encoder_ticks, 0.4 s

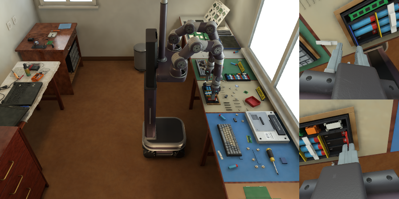R joints -7 39 50 84 -1 7 8, 385 -147 67, 0 0 -100, 1 -100 0, 2. L joints -19 48 23 103 -2 6 -15, 382 81 98, -1 0 -100, -58 -82 0, 31. Torso joints 800. Base. Camera -176 -1720 1435, 1 75 -66, 100 -1 0
1963,2490,2616,3009,2041,2123,2135,2,1835,2592,2315,3225,2025,2111,1882,31,800,0,0,2048

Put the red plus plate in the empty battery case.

1962,2513,2619,2993,2039,2113,2137,0,1835,2592,2315,3225,2025,2111,1882,31,800,0,0,2048
